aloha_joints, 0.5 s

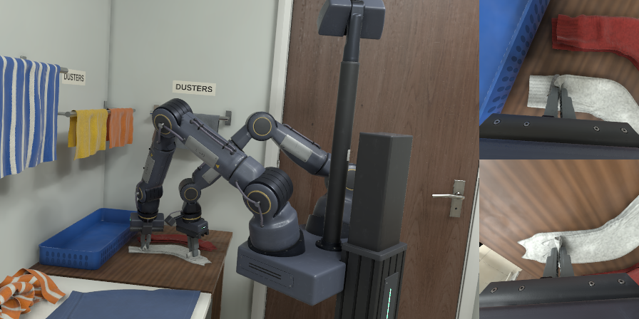R joints -51 77 -11 75 -12 51 -37, 408 143 23, 1 -17 -99, 100 5 0, 3. L joints 14 52 3 93 -23 18 -28, 561 233 24, 29 -19 -94, -55 -84 0, 4. Torso joints 538. Base. Camera -678 1130 552, 67 -73 -13, -73 -68 8
[0.250, 0.900, 0.054, 1.631, -0.403, 0.307, -0.488, 0.03, -0.897, 1.343, -0.197, 1.301, -0.215, 0.895, -0.641, 0.03, 0.538, 0.000, 0.000, 0.000]

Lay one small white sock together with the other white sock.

[0.260, 0.909, 0.053, 1.633, -0.406, 0.295, -0.494, 0.04, -0.900, 1.356, -0.195, 1.293, -0.213, 0.890, -0.635, 0.00, 0.538, 0.000, 0.000, 0.000]
